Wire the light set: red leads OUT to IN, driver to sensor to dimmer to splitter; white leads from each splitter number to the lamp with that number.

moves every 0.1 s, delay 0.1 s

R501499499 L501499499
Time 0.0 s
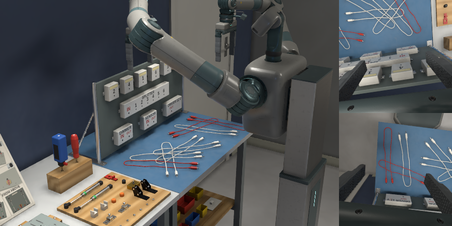C522 R567657805500600500443500418128e631605858 L468648744500600500443500418128e480595661

R501497499 L501497499
R501493499e498495500 L501493499e499495503
R501486499e498487500 L501486499e499487502
R501478499e498479501 L501478499e499479502
R501470499e498473500 L501470499e499473502
R501464499e498469499 L501464499e500470503
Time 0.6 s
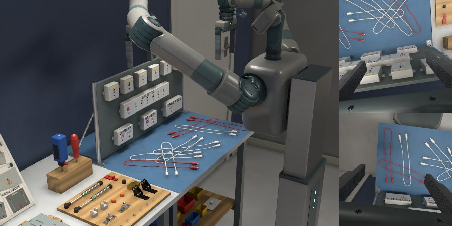C522 R567654805500600500443500418128e631602858 L468645744500600500443500418128e480592661

R501464499e498469499 L501464499e500470503
R501467499e498470500 L501467499e500470503
R501468499e498471500 L501468499e500470503
R501470499e498472500 L501470499e499471502
R501470499e498472500 L501470499e499472502
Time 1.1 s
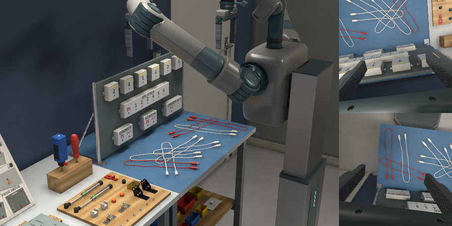C522 R567641805500600500443500418128e631590858 L468632744500600500443500418128e481580661

R501470499e498472500 L501470499e499472502
R501470499e498472500 L501470499e499472502
R501470499e498472500 L501470499e499472502
R501471498e498472501 L501471499e499472502
R501470498e498471500 L501470499e499472502
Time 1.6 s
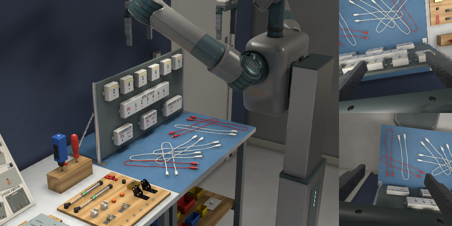C522 R567630805500600500443500418128e631579858 L468621744500600500443500418128e481568661

R501470499e498472500 L501470499e499472502
R501472499e498473501 L501471499e499473502
R501476499e498474502 L501476499e498474501
R501483499e498481502 L501483499e497480501
hold
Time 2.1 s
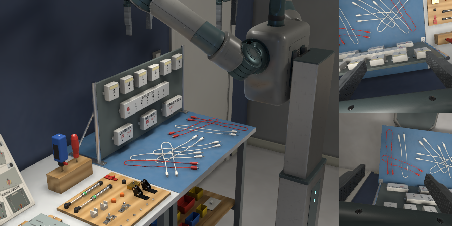C522 R567619805500600500443500418128e631568858 L468610744500600500443500418128e481557661

R501496499
hold
hold
hold
hold
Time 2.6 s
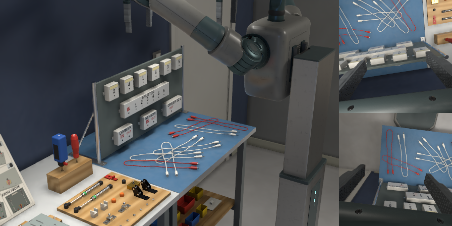C522 R567617805500600500443500418128e631565859 L468608744500600500443500418128e480554661

R498496481500503500500 L515500489500498500500
R494493463500506500500 L529501479500496500500
R490489442501510500500e464464473 L544502468500494500500
R488487429501512500500e459456464 L553503459500493500500e511494461
R489487430501512500500e461457461 L559504455500492500500e513493459
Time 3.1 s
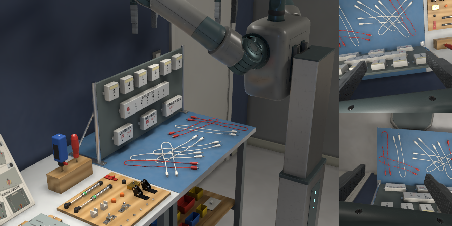C522 R565615795500600500437500422128e625560855 L476609739500600500446500416128e481554656

R491489440500510500500e467465465 L562504454500492500500e515493459
R494493461 L564504455500492499500e515494460
R498497480499504500500 L565504457500492499500e516494462
L564504458500492499500e517494464
L562504460500492499500e518494467
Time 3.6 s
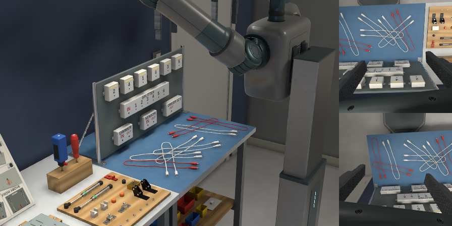C522 R562612776500600501429501429128e614547843 L499611721499600501456500410128e487551639

R502499500 L555503463499493499500
L546503469499494499500e510499480
L531501478e504502489
hold
hold
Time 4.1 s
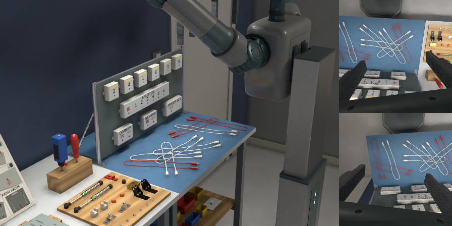C522 R562612776500600500429501430128e614546842 L517612709499600500463500407128e493549629

L503500499
hold
hold
hold
hold
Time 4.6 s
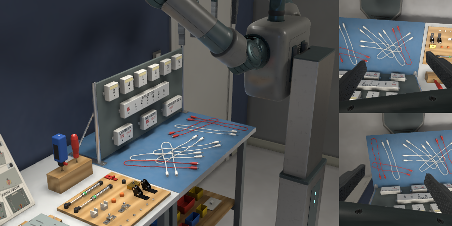C522 R562612776500600500429501430128e614546842 L518612709500600500464500407128e493549628

R502499499 L502498499
R503499499 L503498499
hold
hold
hold
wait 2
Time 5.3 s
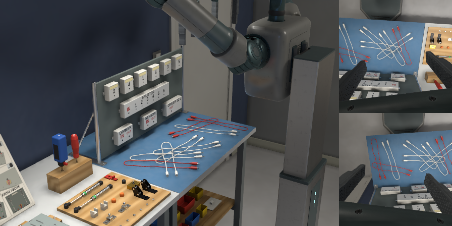C522 R562612776500600500429501430128e614546842 L519612709500600500464500407128e493549628

R501502501500499501460
R496521510501497502460
R490543520503495503460e491523517 L502499500
R485561529504493504500e488533523
R483570533504492505460e487538525
R482574534504491505460e487543526
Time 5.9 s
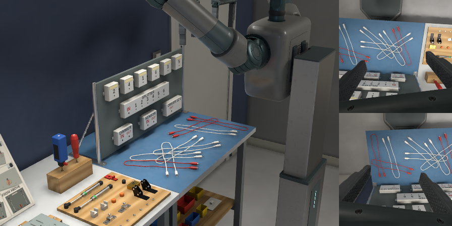C522 R559622780498600503432501427090e612551846 L519612708500600500464500407128e493549628

R482575534504491506460e488546526
R482576534505491506473e488549526
R482576533505491506500e489551525
R482576533504491506500e491555524
R481576534504491506500e494556523
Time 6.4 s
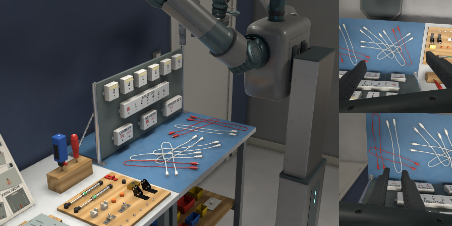C522 R552651794491599507441500419026e607569856 L519612709500600500464500407128e493549628

R481576534504491507500e497557521
R481576535504491507500e500559519
R481576534504491507500e502558517
R481576534504492506500e503558515
R480576534504492506500e505557513
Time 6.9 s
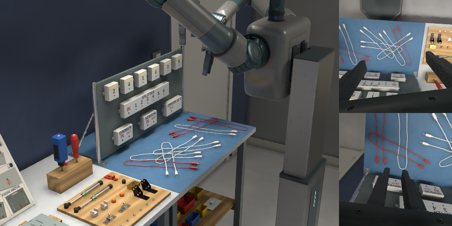C522 R544681807482598510451500413026e606591864 L519612709500600500464500407128e493549628

R480577534503492506500e506555510
R479577534503492506500e506552508
R479576534503492506500e504551505
R479576533503493506500e502550502 Le499500501
R480574531503493506500e500548500
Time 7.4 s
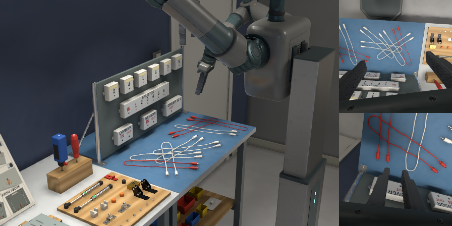C522 R536710820474596511461500408026e607611868 L519612709500600500464500407128e493549628

R481567527502495505500e497542498
R483556522502496504500
R488537515
hold
hold
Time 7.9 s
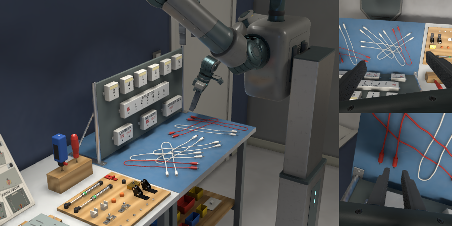C522 R529735829468594511467500405026e606627867 L519612709500600500464500407128e493549628

hold
hold
hold
hold
hold
R500499500
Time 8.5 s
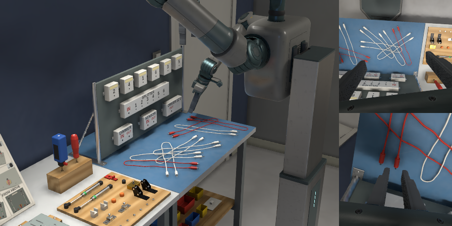C522 R528737830468594512468500405026e606628867 L519612709500600500464500407128e493549628

R499499500
hold
hold
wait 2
R501510499
R501520499
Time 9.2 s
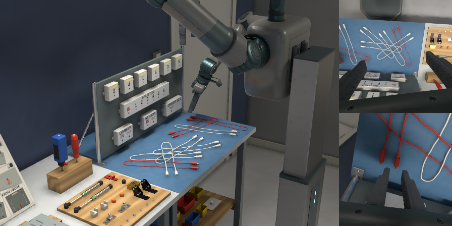C522 R527737831468594512467500405026e606628867 L519612709500600500464500407128e493549628

R501528499
R501529499
R501525499
R501520499
R501513499
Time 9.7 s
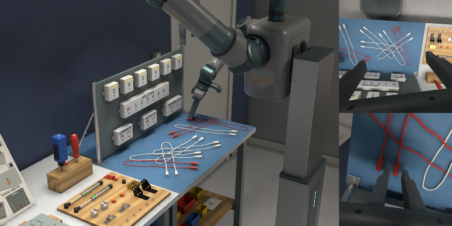C522 R527746831468594512467500405026e604635866 L519612709500600500464500407128e493549628

hold
hold
hold
hold
R502499499500500500474
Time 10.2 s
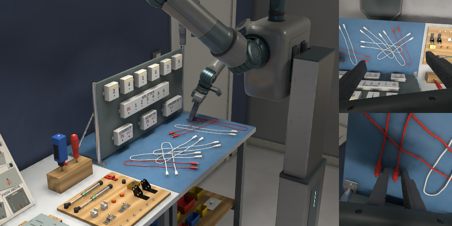C522 R527750830468594512467500405026e604637865 L519612709500600500464500407128e493549628

R503497498
R507483496
R511466493e508479506
R516448489e515467510
R521437485e517461510
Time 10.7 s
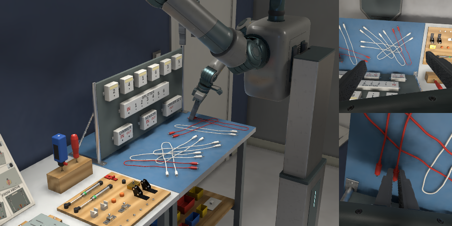C522 R529746830468594511467500405011e605635866 L519612709500600500464500407128e493549628

R526435477500502500500e515463508
R526439467500505500500
R511456455500512500500
R491475448500518500500
R468499459500519499500
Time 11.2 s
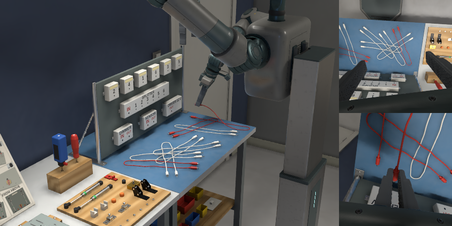C522 R537723820467594513463500407011e609623868 L519612709500600500464500407128e493549628

R450515478500516500500
R442526502500511500500e454518478
R443530519e468514483
R451528526
R461523526
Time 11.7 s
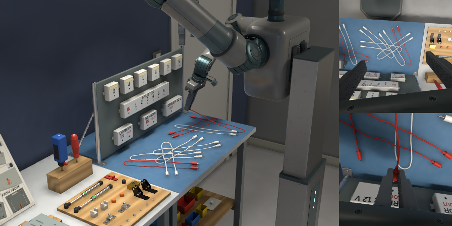C522 R519728813472594519446501416011e588629860 L518612709500600500464500407128e493549628

R474515519
hold
hold
hold
hold
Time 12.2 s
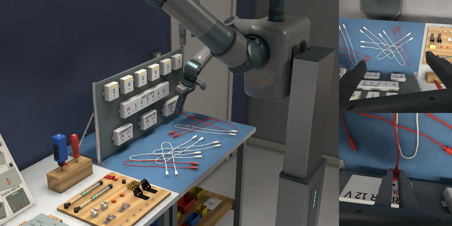C522 R509734820472594519445500417011e584632858 L519612709500600500464500407128e493549628

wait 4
R502499500
hold
hold
R500499500
R498499501
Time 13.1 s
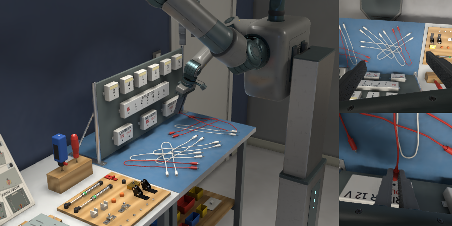C522 R509734820471594519445500416011e584632858 L519612709500600500464500407128e493549628

R496499502
R495499503
R495499504
R495499504
R495499504
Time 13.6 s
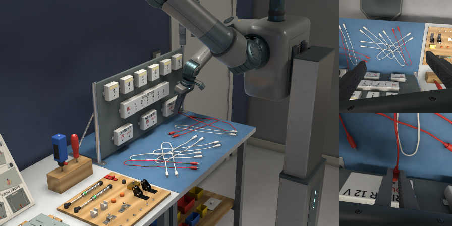C522 R507734821471594519445500416011e584632857 L519612709500600500464500407128e493549628

R494498504
R493498505
R492497506
R491498507
R490498508
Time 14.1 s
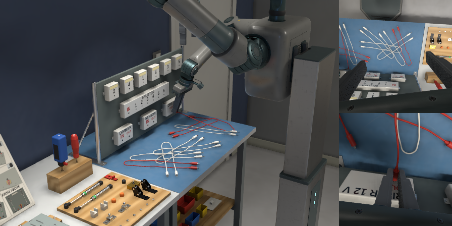C522 R506734821473594518445500416011e583632857 L519612708500600500464500407128e493549628

R489497509
R487497510
R501500500500500500500
R503500499501500501500
hold
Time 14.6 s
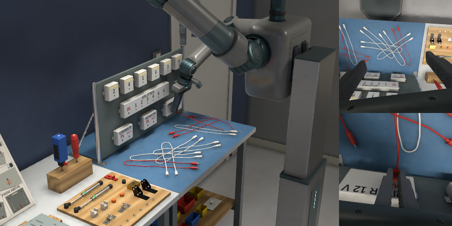C522 R505734822474595518445500416011e582631856 L519612708500600500464500407128e493549628

hold
hold
R502499499
R502499499500500501515
R502498499501500502500
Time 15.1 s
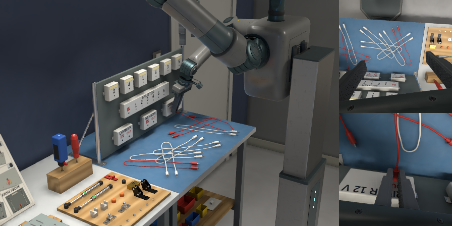C522 R505734822472594519445500416011e583632857 L519612709500600500464500407128e493549628

hold
hold
R502498500500500500500
R506492497
R512484493
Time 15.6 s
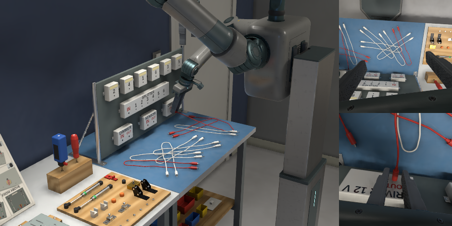C522 R505734822471594519445500416026e583632857 L519612709500600500464500407128e493549628

R525476484
R539471477500499500500
R552474483500494500500
R559479498500488500500
R555488524500481501500e565479528
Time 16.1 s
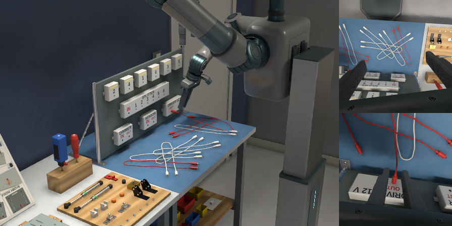C522 R517725816470594518448500415026e588628860 L519612708500600500464500407128e493549628

R546497545500475501500e574477527
R531512558500474501500e568484521
R518526560500476500500
R505535549500482500500
R496537535500489500500e510517501
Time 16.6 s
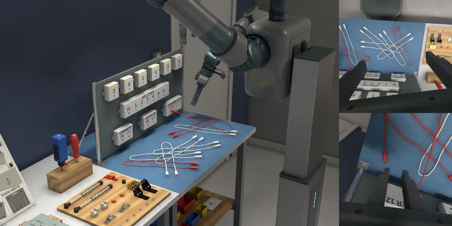C522 R531728834466594508476500403026e613621869 L519612709500600500464500407128e493549628

R494528519
R496517509
hold
hold
hold
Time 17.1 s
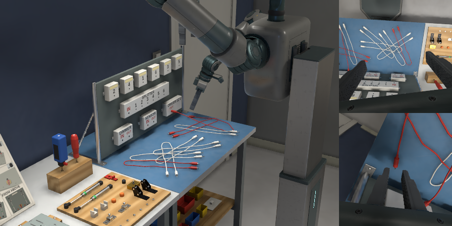C522 R530737841465594506483500401026e616626870 L519612709500600500464500407128e493549628

hold
hold
hold
hold
R500499499
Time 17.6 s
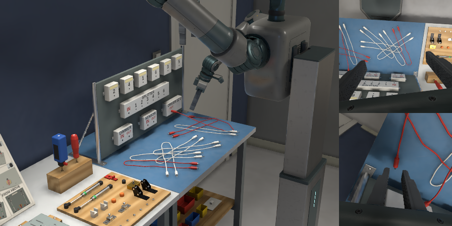C522 R529737841465594506483500402026e615626870 L519612709500600500464500407128e493549628

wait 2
R500509499
R500519499500499500500
R500527499
R500528499
R500525499
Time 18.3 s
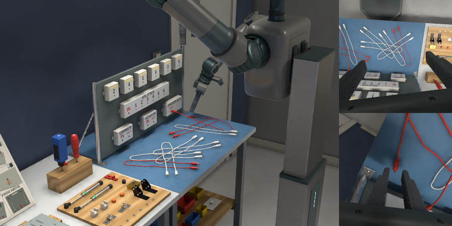C522 R529742841465594506483500401026e614629869 L519612709500600500464500407128e493549628

R500520499
R501513499
hold
hold
hold
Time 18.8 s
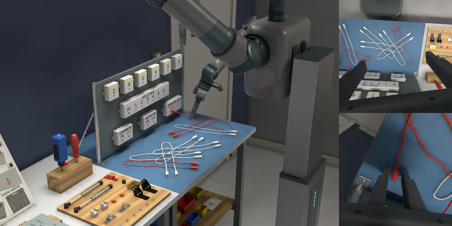C522 R529749840465594505484500401026e613634868 L519612709500600500464500407128e493549628

hold
R501499499500500500474
hold
hold
hold
R503489498
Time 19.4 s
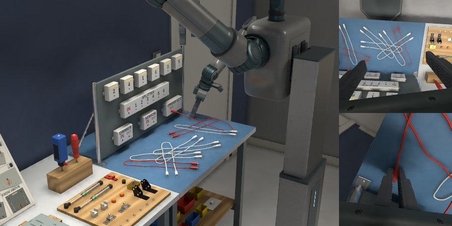C522 R529750840465594505484500401011e613635868 L519612709500600500464500407128e493549628

R508473495
R516453490
R525439484e527464509
R528435473500501500500e526465508
R526440460500502500500e514474504
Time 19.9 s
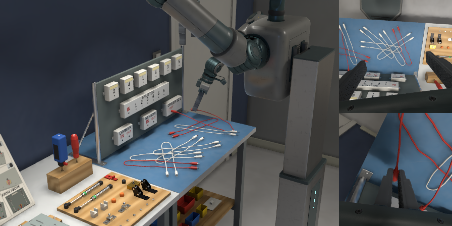C522 R534736838465593506483500401011e618628870 L519612709500600500464500407128e493549628

R514453446500505500500e489487499
R496467435500508500500e459499493
R479480428500510500500e431510484
R468489425500511500500e414515475
R462494424500512500500
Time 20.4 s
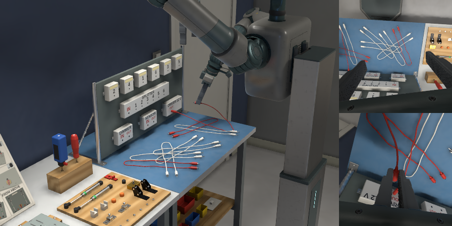C522 R535721816465593509475500403011e613623869 L519612709500600500464500407128e493549628

R460496424500512501500
R459498424500512501500
R458500425500512501500
R455502427500512501500
R452503430500512501500
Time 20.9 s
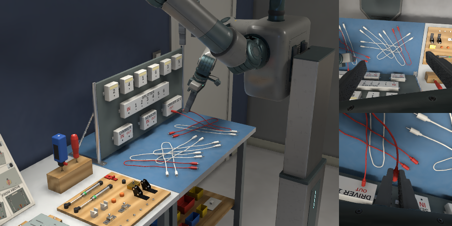C522 R519720788467593515460500409011e578631854 L519612709500600500464500407128e493549628

R447507437500511501500
R441511446500511502500
R438519467499509501500
R436525494
R441529516
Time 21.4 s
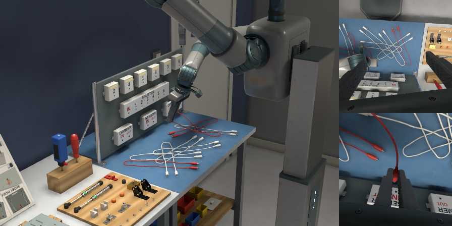C522 R497725766470593520447501415011e553639829 L518612708500600500464500407128e493549628

R449527528
R463521526500500502500
R478513518
hold
R497501504
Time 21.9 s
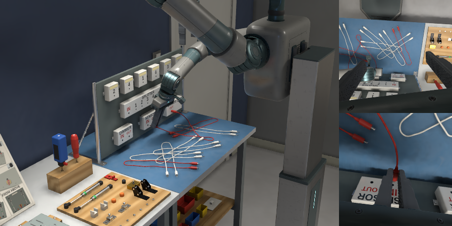C522 R480734774469593520445500416011e550644824 L519612709500600500464500407128e493549628

hold
hold
hold
hold
hold
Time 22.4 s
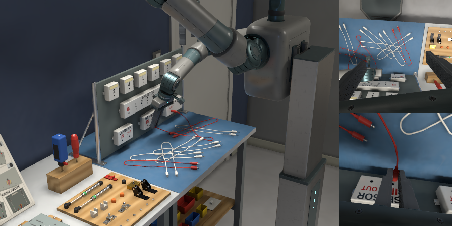C522 R479734774469593520445499416011e551644824 L519612708500600500464500407128e493549628

R502499501
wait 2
R500499503
R497499505
R494498507
R492498507
R491498508
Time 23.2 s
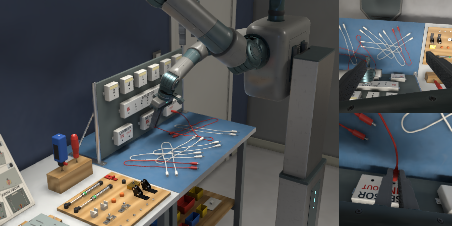C522 R478734775469593520445500416011e551644824 L519612708500600500464500407128e493549628

R490498508
R488497510
R488497510
R489497510
R491497508
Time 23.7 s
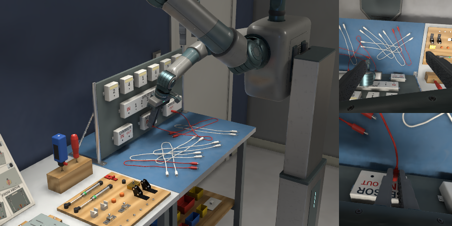C522 R476734777470594519446499416011e550643824 L519612708500600500464500407128e493549628

R495497506
R499498503
hold
hold
hold
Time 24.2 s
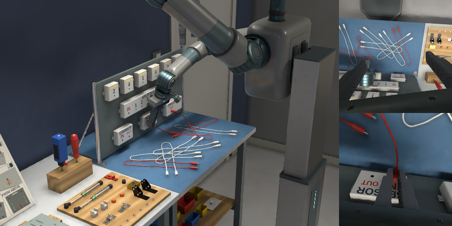C522 R476734777470594519445499416011e550643824 L518612708500600500464500407128e493549628

R499498503
hold
hold
R501499500500500500500
hold
hold
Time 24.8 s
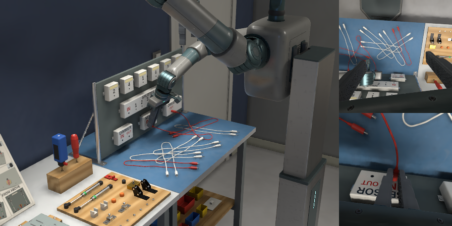C522 R476734777470593519445499416011e550643824 L519612708500600500464500407128e493549628

hold
hold
hold
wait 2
R502499500500500500515
hold
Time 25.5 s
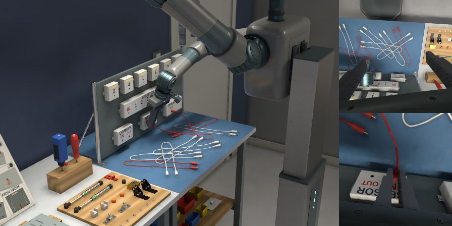C522 R476734777470593519445499416012e550643824 L519612708500600500464500407128e493549628

hold
R504494499501500501500
R508485497
R518477491
R531472482
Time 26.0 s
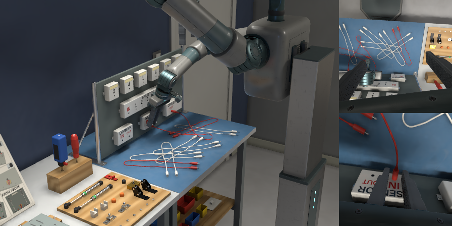C522 R477732776469593520445500416026e550643824 L518612708500600500464500407128e493549628

R544473478500495500500
R551478480500487500500
R549485489500477500500
R542491500500470500500
R533495509500465499500
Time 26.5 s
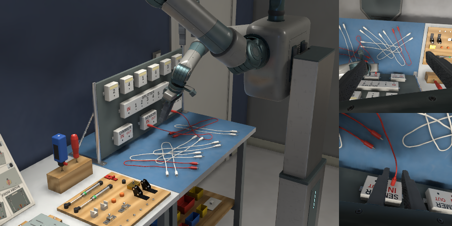C522 R492724770466593515458500409026e553637830 L519612708500600500464500407128e493549628

R526497515500463499500
R521499518500463499500
R517500520500463499500
R515502521500462499500
R514505523500462499500
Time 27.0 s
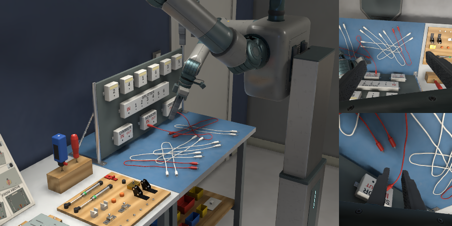C522 R501723776464593498506500400026e565630844 L519612709500600500464500407128e493549628

R511513525499462500500
R507522527499463500500
R501530526500469500500
R495534523500478500500
R493529516500487501500
